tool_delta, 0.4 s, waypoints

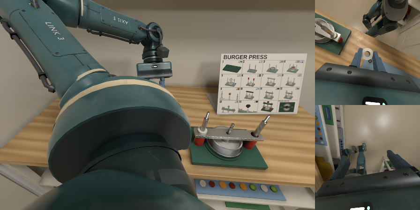R 350 220 -269, 0 100 0, 30 0 -95, 110. L -3 273 357, 9 83 -55, -99 0 -16, 31. Base. Head 72 39. Camera 482, 0 64 77, 100 0 0

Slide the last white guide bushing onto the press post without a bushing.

R500500500 L551357503516500478470
